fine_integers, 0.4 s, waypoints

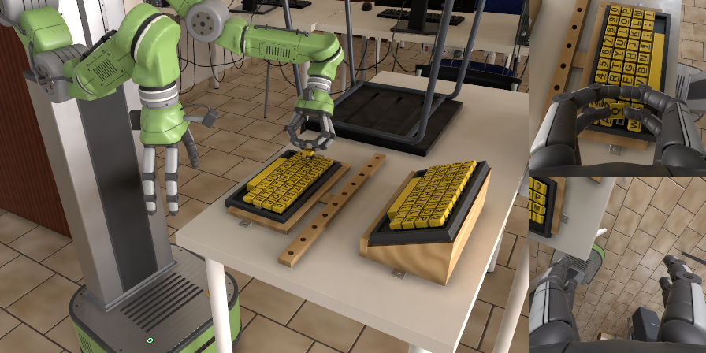R 479 -197 210, 1 2 -100, 57 -82 -1, 126, tips 18 -74 147, 18 74 147, -18 74 147, -18 -74 147. L 427 246 71, 18 -54 -82, -96 -29 -1, 0, tips 18 9 127, 18 -4 126, -18 -16 131, -18 16 131. Base. Camera 1092 -634 653, -58 63 -51, 75 66 -4
47856,-19686,20990,-29840,-9386,-226,12610,1842,-7383,14667,1842,7366,14673,-1842,7365,14673,-1842,-7365,14673,42714,24567,7128,21730,-16130,6935,0,1842,883,12711,1842,-414,12564,-1842,-1594,13107,-1842,1642,13127,0,0,0

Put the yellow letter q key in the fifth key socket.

47868,-19654,20980,-29843,-9388,-219,12610,1842,-7381,14669,1842,7362,14674,-1842,7362,14674,-1842,-7362,14674,41034,26477,5914,20286,-17511,6319,739,1842,1350,12990,1842,-1034,12952,-1842,-1194,12906,-1842,1242,12927,-2,1,2
